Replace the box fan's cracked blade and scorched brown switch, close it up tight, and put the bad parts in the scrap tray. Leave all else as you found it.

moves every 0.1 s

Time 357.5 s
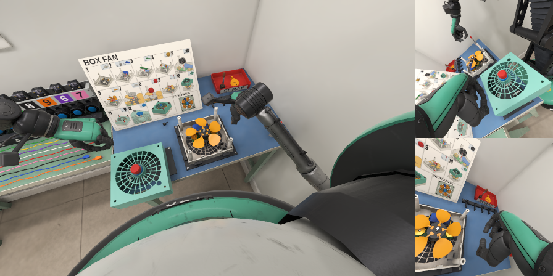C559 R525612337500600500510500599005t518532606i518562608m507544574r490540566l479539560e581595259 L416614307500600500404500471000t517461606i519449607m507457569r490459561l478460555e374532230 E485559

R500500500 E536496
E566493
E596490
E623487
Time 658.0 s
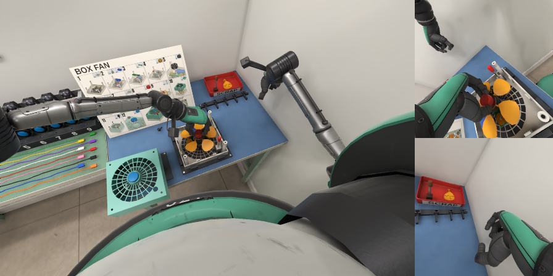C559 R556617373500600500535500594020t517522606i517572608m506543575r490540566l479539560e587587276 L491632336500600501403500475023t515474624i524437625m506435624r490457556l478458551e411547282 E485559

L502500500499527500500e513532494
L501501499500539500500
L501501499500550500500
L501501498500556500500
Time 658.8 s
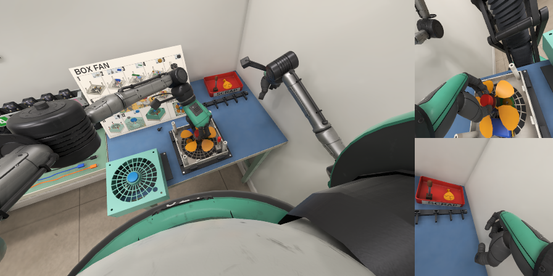C559 R556617373500600500535500594020t517522606i517572608m506543575r490540566l479539560e587587276 L490632336500600501427500568023t516474624i524437625m506435624r490457556l478458551e437557287 E485559

hold
L500500501t501481495i498509497m500508497
L498499503t500495499i499503499m500502499
L498499503t500501500i500499500m500499500
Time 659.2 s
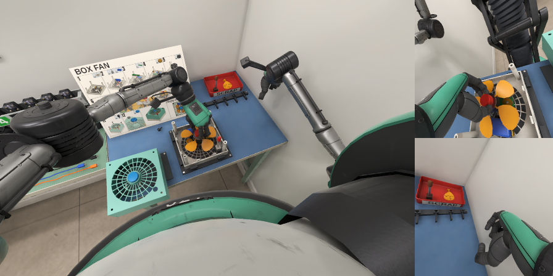C559 R556617373500600500535500594020t517522606i517572608m506543575r490540566l479539560e587587277 L490632336500600500427500568025t516474624i524435625m506433625r490457556l478458551e438557288 E485559

L499499502500495500500t500502500
L499499502500475500500t500502500i500499500m500499500e468501494
L498500501500455501500t500503500i500499500m500499500
L498499499500445500500t500504500i499495500m500495500r500501502l500501501
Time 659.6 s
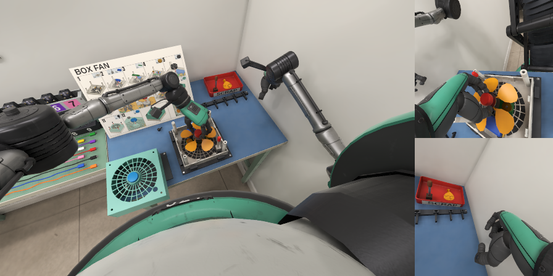C559 R556617373500600500535500594020t517522606i517572608m506543575r490540566l479539560e587587276 L489632337499600500405498531031t516477624i525432626m506430625r490457556l478458551e427557285 E485559

L499499499500445499500t500503500i499495499m500495500r500502504l500501503e448496480
L500499499500451499500i498495499m500496500r500503505l501502506
L501499499500459499500r500501506l500500504
L502499499500463499500i499499500m501501500l500500502e484491494
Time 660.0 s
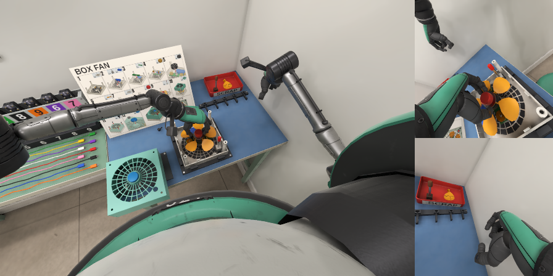C559 R556617373500600500535500594020t517522606i517572608m506543575r490540566l479539560e587587276 L489632337499600500407499465039t515479624i523426625m506426625r490460562l478460556e410554278 E485559

L502500498499465499500t500499500i500501500r500499503l500500502e488505489
L501500498499464499500m500502500r500500502
L501499499500463499500r500500502
L501498500501460500500l501500501
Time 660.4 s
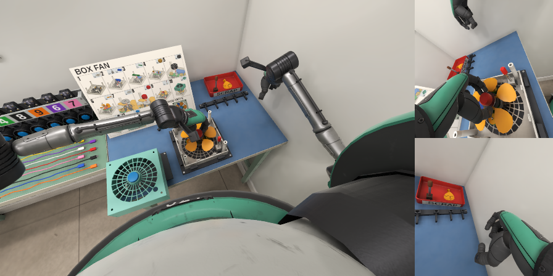C559 R556617373500600500535500594020t517522606i517572608m506543575r490540566l479539560e587587276 L490632336500600499437500422036t516479624i523427625m506427625r490459565l478460558e407558274 E485559

L501499501500451500500l501500501
L501500501500443500500
L501499501500440501500l500501501
L501499501500440501500e548526505
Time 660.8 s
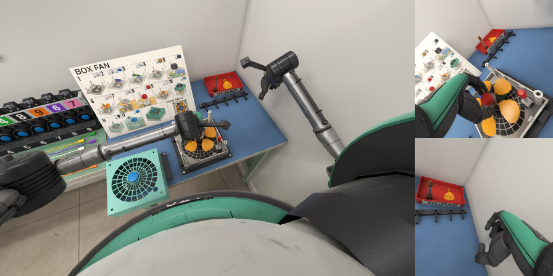C559 R556617373500600500535500594020t517522606i517572608m506543575r490540566l479539560e587587277 L490632336501600500514500401036t516479624i523427625m506428625r490459566l479461559e416572270 E485559

L501500501500440501500
L501500501499440501500e559515507
L501501500498440501500e559503511
L501501499498447501500e549489517
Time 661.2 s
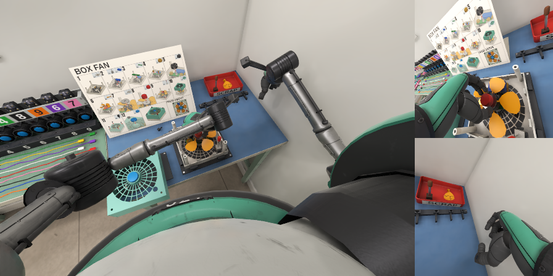C559 R556617373500600500535500594020t517522606i517572608m506543575r490540566l479539560e587587276 L491632336501600500585499447036t516479624i523427625m506428625r490459566l478461559e439578273 E485559

L501499498499469501500
hold
L499500499
hold
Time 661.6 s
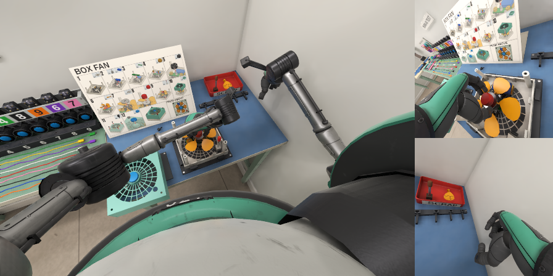C559 R556617373500600500535500594020t517522606i517572608m506543575r490540566l479539560e587587277 L491632336500600500593500462036t516479624i523427625m506428625r490459566l478461559e446576276 E485559

Lt499497500i500502500m500504500
Lt499496500i500504500m500505500e499495503
Lm500505500
L500499500500501500500t500497500i500503500m501500500
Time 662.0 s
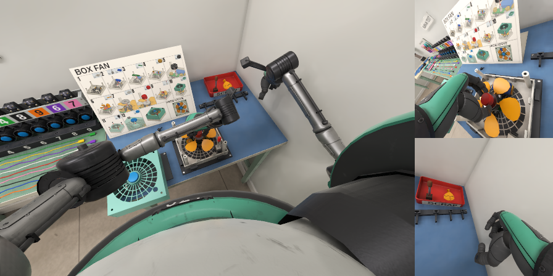C559 R556617373500600500535500594020t517522606i517572608m506543575r490540566l479539560e587587276 L491632336500600500593500462029t515475624i523430625m506432626r490459566l478461559e446575277 E485559

L500500499t500497501i500503501m500499500
L500500500500501500500i500499501
L500500500500508500500t500496500
L500500500500529501500t501494498i500505499m500504499e471496501
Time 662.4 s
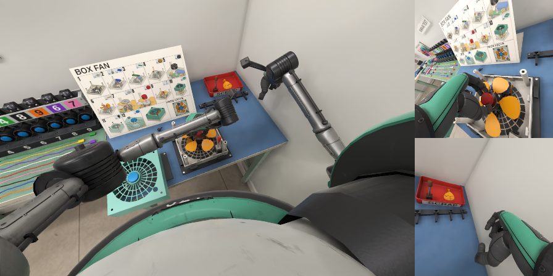C559 R556617373500600500535500594020t517522606i517572608m506543575r490540566l479539560e587587276 L491632336500600500588500452027t515472625i523430626m506430626r490459566l478461559e444575277 E485559

L499500500501548500500t501487496i499509498m500508498r500500497l501499498
L498500499501557500500t501481494i499512497m500512496e444487498
L498500499500559500500t502477492m500512495r500500497l501499497
L499500499500559500500t502475491i499512496m500512495r500500497e449477495
